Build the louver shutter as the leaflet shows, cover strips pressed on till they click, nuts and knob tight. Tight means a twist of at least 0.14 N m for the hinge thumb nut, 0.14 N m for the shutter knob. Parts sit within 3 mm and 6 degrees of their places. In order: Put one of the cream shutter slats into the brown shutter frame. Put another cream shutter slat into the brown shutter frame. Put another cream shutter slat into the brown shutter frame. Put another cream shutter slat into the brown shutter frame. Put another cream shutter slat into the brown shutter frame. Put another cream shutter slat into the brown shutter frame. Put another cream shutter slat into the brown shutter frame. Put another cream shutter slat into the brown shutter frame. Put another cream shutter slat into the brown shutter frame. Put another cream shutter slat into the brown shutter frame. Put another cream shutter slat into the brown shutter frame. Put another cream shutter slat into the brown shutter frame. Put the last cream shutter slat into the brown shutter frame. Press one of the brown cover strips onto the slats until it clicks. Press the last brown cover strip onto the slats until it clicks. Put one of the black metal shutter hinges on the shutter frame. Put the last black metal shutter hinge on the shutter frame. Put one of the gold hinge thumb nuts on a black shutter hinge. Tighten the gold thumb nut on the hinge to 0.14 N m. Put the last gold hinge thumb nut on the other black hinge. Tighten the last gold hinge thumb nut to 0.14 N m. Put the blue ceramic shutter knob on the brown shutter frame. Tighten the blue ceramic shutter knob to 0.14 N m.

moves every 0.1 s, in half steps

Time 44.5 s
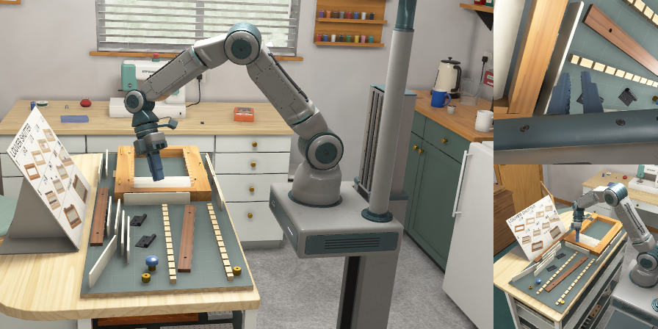C520 R446656640530589465557454432013e501557649

R476502382516460518500
R476502382515460516500
R475502381513460518500
R475502381512462519500e507520428
R476500379511462521500
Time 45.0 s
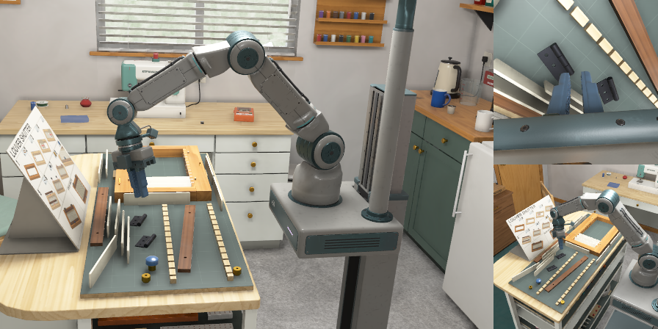C520 R438656606522597489586475455013e502560632

R474500378509460522500
R472500378508460524500
R472500378505460524500
R473506376505464521500
R473512376504470520500
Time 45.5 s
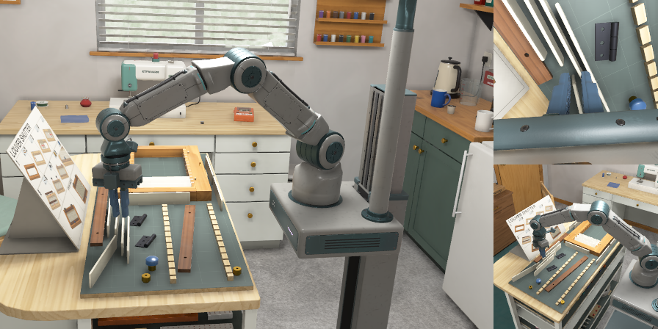C520 R432657578506600499598494483013e502569615

R476518390501478514500
R484520417
R491516451500496503500
R496508477
hold
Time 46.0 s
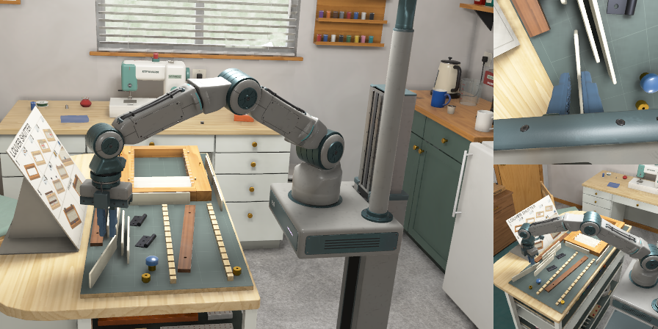C520 R428660559499600501600501494013e499580605

hold
hold
R499500501
R500502500
R503518500
R508536500500502500500
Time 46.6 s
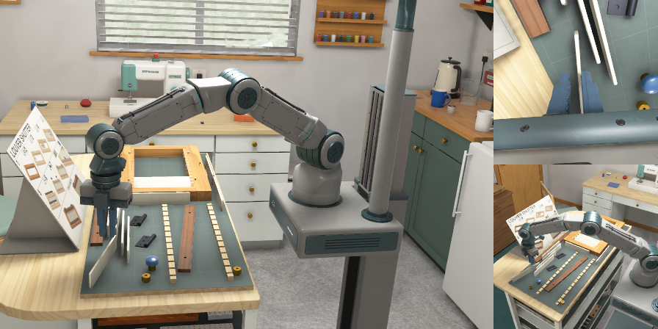C520 R428661559499600501600501494013e499580605

R507544498
R504538498
R501522499
R500508500
hold
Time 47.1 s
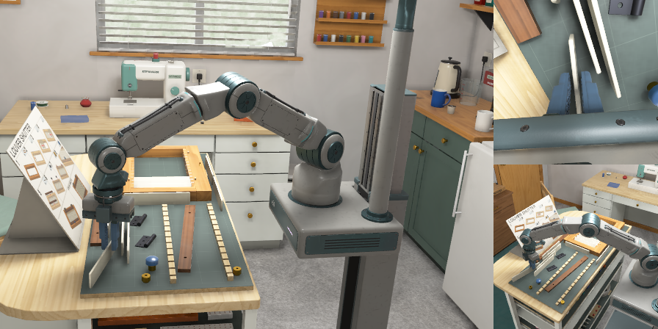C520 R429669559499600501600501493013e499582604

hold
R500500500500500500487
hold
hold
hold
R499494501
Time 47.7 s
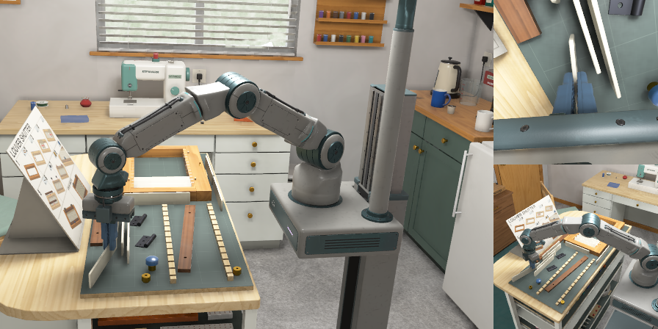C520 R429669558499600501600501493004e499582604

R499466501e508488500
R500436506499502499500e513476507
R508420529498508496500
R511426562498516490500
R515452596497524486500
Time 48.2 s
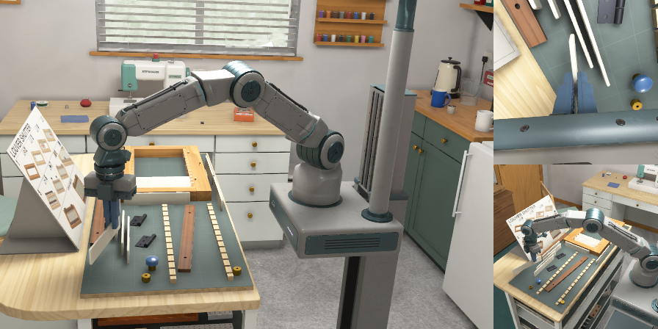C520 R430655564502600500599498487004e502574608

R518484618495530482500
R523502628494534480500
R523502628492534479500
R521500627492534479500
R520502625491534481500
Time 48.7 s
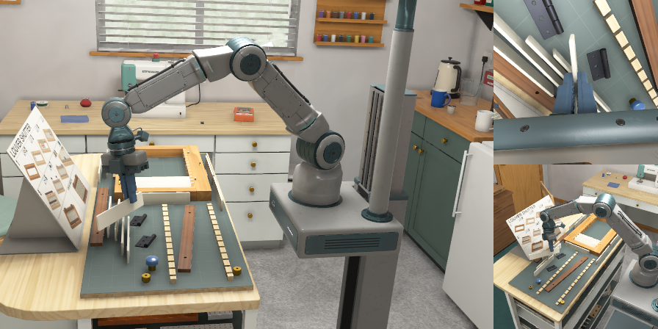C520 R436653596518598490590480461004e503562626

R519502624491534483500e499476559
R520500625488534483500e499480559
R519500624488534483500
R519502624488534483500
R519502624487534485500
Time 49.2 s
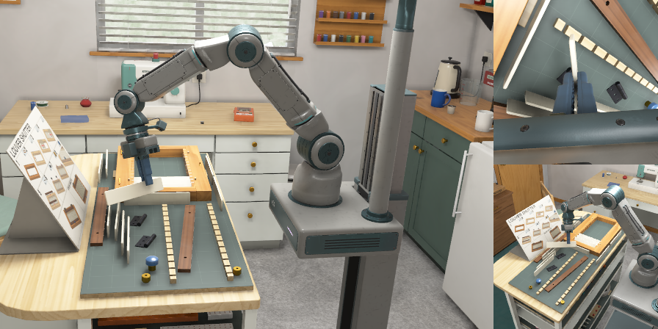C520 R441654628526593473570463439004e502557643

R519500624485534486500
R516500624484534488500
R514500623484534488500
R514500623483534489500
R514500623481534491500e484516567
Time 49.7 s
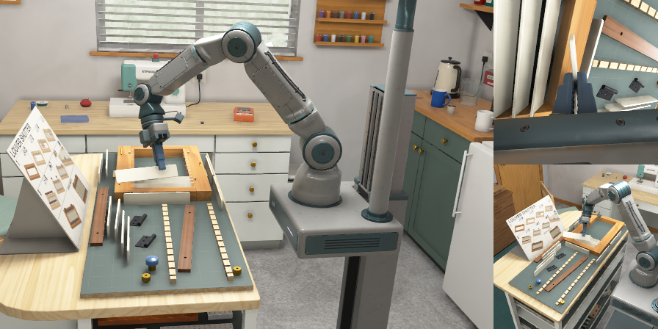C520 R445654660525584452544446428004e500557661

R514500623481534491500
R513500621483534492500
R513504621481534494500
R513508613481532496500
R511526568486524498500
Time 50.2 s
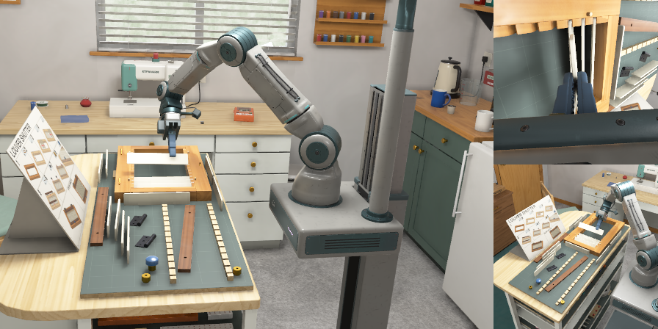C520 R449655691512573433519432429004e497564681

R511540518493514499500
R507532493
hold
hold
hold
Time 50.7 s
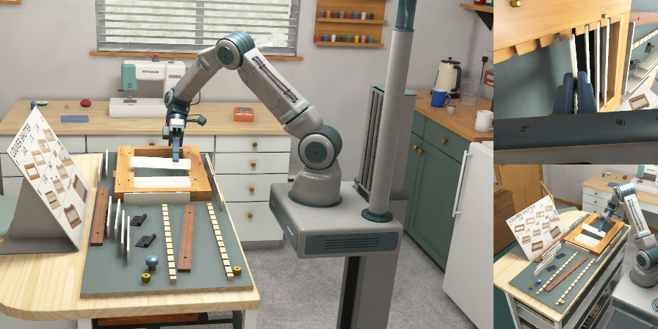C520 R451661693508571430514430430004e495567684

R500504494
R503508491
R505512488
R505510488
R505510491
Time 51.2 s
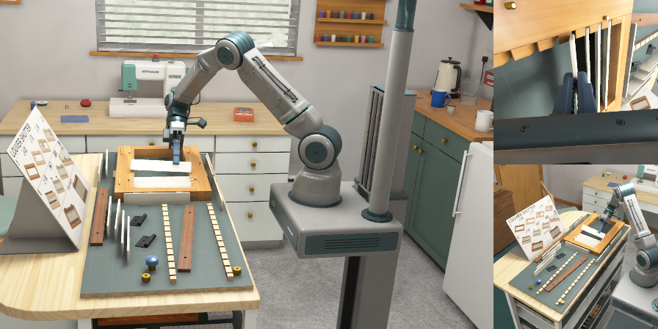C520 R451663691509571430514430430004e495567683

R505508491
R505510491500498497500
R504512487500496497500
R504520481500496494500
R505524477501496496500
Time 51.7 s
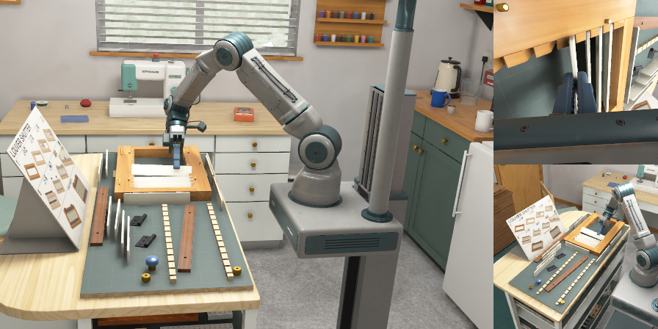C520 R452666688511571430514430430004e494567682

R505522477501496496500
R504516484
R503508491
R501502499500500500500e494504492
Re496502493
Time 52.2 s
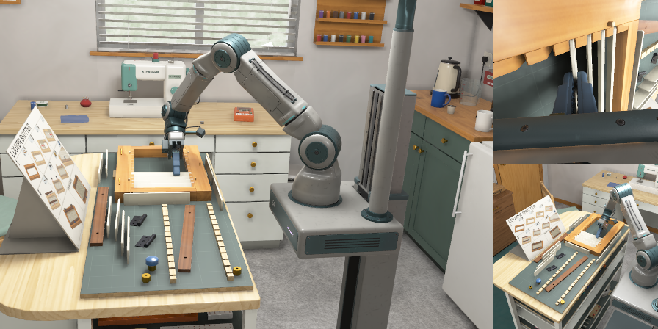C520 R453669685514571431514430430004e492569681

hold
R500500500500500500510
R500500500500500500509
hold
hold
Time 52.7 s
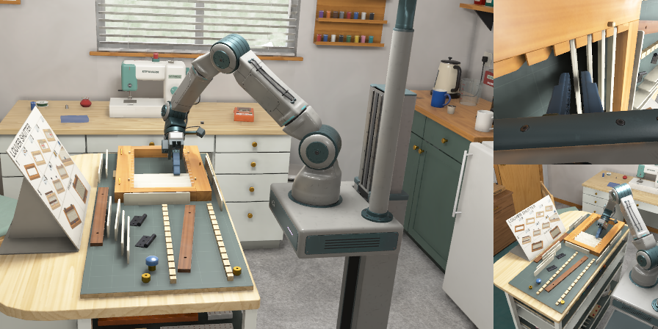C520 R453669685514571431514430430013e492569680

R500496503
R495476520
R491454533501496499500
R486436512507484501500
R482434470514468505500
